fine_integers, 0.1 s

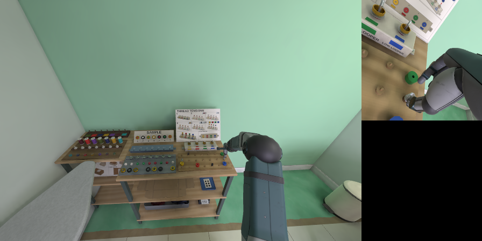R 708 -102 57, 0 0 -100, 98 -18 0, 18, tips 15 23 125, 15 70 126, 6 43 74. Camera 29 180 764, 85 7 -52, 8 -100 0
70780,-10205,5697,24112,20118,36,1842,1532,2330,12453,1531,7044,12582,611,4300,7378

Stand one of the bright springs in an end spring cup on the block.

70293,-10585,5498,24157,20050,52,1830,1517,2273,12451,1522,7011,12576,603,4315,7406
